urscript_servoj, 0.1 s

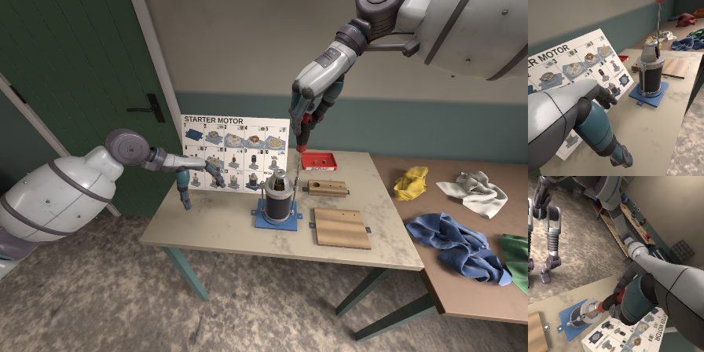R joints 130 42 -93 99 136 -74 -73, 640 -53 375, 10 11 -99, -56 83 4, 12, tips 18 37 152, 23 81 155, 9 56 79. L joints 49 56 -22 116 80 -70 5, 618 245 126, -18 -25 -95, -81 58 0, 111, tips 21 8 153, 34 -123 155, 9 -124 154. Torso joints 465. Base. Camera 206 8 609, 73 7 -69, 9 -100 0
servoj([2.2606, 0.7410, -1.6195, 1.7228, 2.3766, -1.2961, -1.2807]) # right
rq_move(230) # right
set_thumb([0.018, 0.037, 0.152]) # right
set_index([0.023, 0.081, 0.155]) # right
set_middle([0.009, 0.056, 0.079]) # right
servoj([0.8585, 0.9815, -0.3872, 2.0174, 1.3897, -1.2304, 0.0955]) # left
rq_move(18) # left
set_thumb([0.021, 0.008, 0.153]) # left
set_index([0.034, -0.123, 0.155]) # left
set_middle([0.009, -0.124, 0.154]) # left
set_torso([0.465])
set_base([0.000, 0.000, 0.0000])

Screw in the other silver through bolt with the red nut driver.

servoj([2.2521, 0.7493, -1.6247, 1.7370, 2.3604, -1.2703, -1.2610]) # right
rq_move(254) # right
set_thumb([0.026, 0.078, 0.135]) # right
set_index([0.031, 0.040, 0.136]) # right
servoj([0.8591, 0.9808, -0.3878, 2.0164, 1.3894, -1.2308, 0.0952]) # left
rq_move(17) # left
set_thumb([0.021, 0.007, 0.153]) # left
set_index([0.033, -0.124, 0.155]) # left
set_base([0.000, 0.000, 0.0002])
